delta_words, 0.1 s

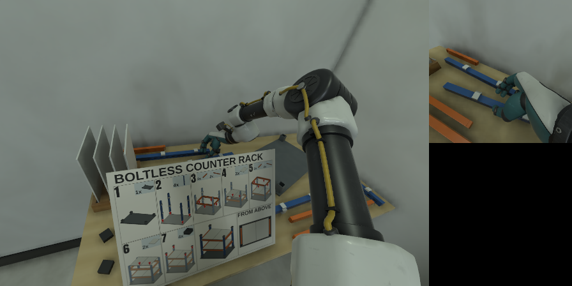R 27 488 581, -40 89 -20, -44 0 90, 27, tips 15 26 124, 24 68 125, 6 67 125, -10 40 66, -22 39 60. Base. Head -42 28. Camera 547, 8 59 80, 99 -13 0

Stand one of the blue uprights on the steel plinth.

R right 1 down 22 away 1 tipaway 0 close 1t500500500i499500500m500500500l500500500
